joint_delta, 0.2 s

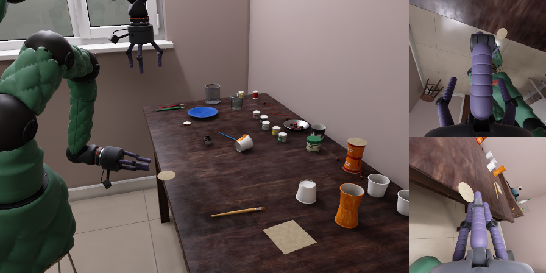R joints -22 60 49 73 -93 98 89, 465 -156 45, 41 -90 -17, -1 -20 98, 20. L joints -31 50 -3 65 -18 78 37, 582 -91 348, 0 0 -100, 0 -100 0, 102. Torso joints 209. Camera -306 -861 624, 78 47 -42, 51 -86 -3

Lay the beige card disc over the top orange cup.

R535601491442422579473500 L500500500501500499500500
